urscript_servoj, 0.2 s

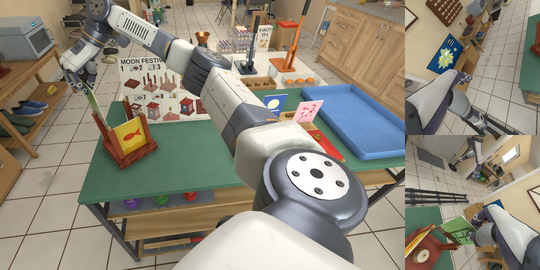R joints 88 39 -64 50 110 -85 -76, 690 -285 311, 22 6 -97, 10 99 9, 0, tips 15 37 124, 24 51 125, 6 50 126, -10 43 56, -22 42 51. L joints 81 25 -68 101 50 -96 66, 594 52 274, 0 0 -100, -100 0 0, 96, tips 15 12 123, 21 -106 124, 4 -106 125, -13 -107 122, -28 -104 102. Torso joints 727. Base. Head -54 44. Camera 98 -67 623, 42 -58 -69, -81 -58 0
servoj([1.5309, 0.6808, -1.1140, 0.8722, 1.9166, -1.4873, -1.3217]) # right
rq_move(255) # right
set_thumb([0.015, 0.037, 0.124]) # right
set_index([0.024, 0.051, 0.125]) # right
set_middle([0.006, 0.050, 0.126]) # right
set_ring([-0.010, 0.043, 0.056]) # right
set_little([-0.022, 0.042, 0.051]) # right
servoj([1.4172, 0.4367, -1.1935, 1.7567, 0.8688, -1.6671, 1.1450]) # left
rq_move(0) # left
set_thumb([0.015, 0.012, 0.123]) # left
set_index([0.021, -0.106, 0.124]) # left
set_middle([0.004, -0.106, 0.125]) # left
set_ring([-0.013, -0.107, 0.122]) # left
set_little([-0.028, -0.104, 0.102]) # left
set_torso([0.727])
set_base([0.000, 0.000, 0.0000])
set_head([-0.9468, 0.7682])

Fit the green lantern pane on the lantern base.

servoj([1.5195, 0.6848, -1.1115, 0.8807, 1.9153, -1.4790, -1.3240]) # right
set_thumb([0.015, 0.051, 0.120]) # right
set_index([0.022, 0.046, 0.123]) # right
set_middle([0.006, 0.044, 0.123]) # right
set_ring([-0.010, 0.044, 0.055]) # right
set_base([0.000, 0.000, 0.0001])
